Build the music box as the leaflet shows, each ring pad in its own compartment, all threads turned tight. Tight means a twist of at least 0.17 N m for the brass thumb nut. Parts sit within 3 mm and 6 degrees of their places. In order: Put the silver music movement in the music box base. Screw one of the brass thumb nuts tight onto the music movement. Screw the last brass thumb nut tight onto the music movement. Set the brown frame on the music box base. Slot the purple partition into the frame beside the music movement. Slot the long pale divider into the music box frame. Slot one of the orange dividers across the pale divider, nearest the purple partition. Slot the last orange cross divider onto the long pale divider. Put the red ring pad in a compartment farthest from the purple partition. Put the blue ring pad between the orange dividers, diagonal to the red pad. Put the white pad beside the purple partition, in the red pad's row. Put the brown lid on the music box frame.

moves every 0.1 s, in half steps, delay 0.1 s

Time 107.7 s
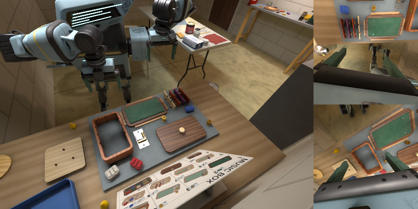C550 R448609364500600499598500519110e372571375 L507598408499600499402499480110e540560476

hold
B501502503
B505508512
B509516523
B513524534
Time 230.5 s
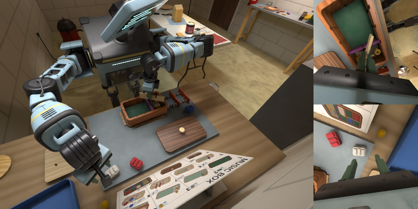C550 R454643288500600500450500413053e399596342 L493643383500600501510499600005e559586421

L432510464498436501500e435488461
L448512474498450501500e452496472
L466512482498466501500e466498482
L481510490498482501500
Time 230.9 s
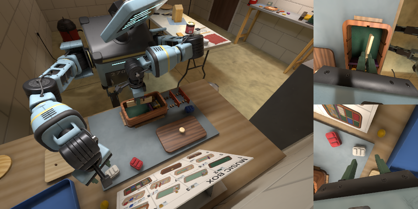C550 R454643288500600501450500413053e399596342 L477645374500600500459500591005e543583411

L494508496500494500500
hold
L500502500
hold
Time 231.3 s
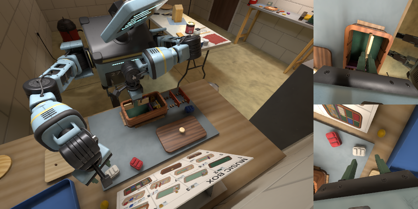C550 R454643288500600500450500413053e399596342 L476647373500600500455500589005e542584411

hold
hold
L500502500
L500504500500498500500
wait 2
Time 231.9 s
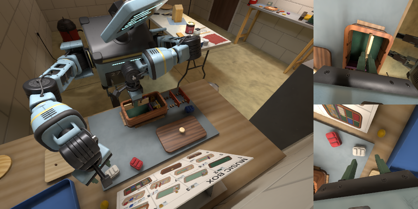C550 R454643288500600500450500413053e399596342 L476647373500600500454500589005e542584411

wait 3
L499504498
L499508498
L500508500
L501510502
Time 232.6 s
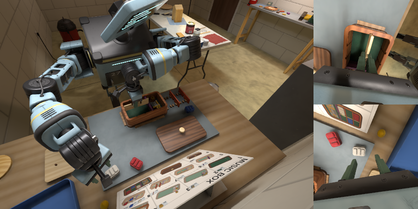C550 R454643288500600500450500413053e399596342 L476648373500600500454500589005e542584411

hold
L500508500
hold
hold
L500500500
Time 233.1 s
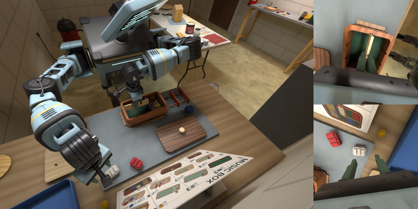C550 R454643288500600500450500413053e399596342 L476648373500600500454500589005e542585410

L499492503
L495480510
L488474521
L480482541e496478508
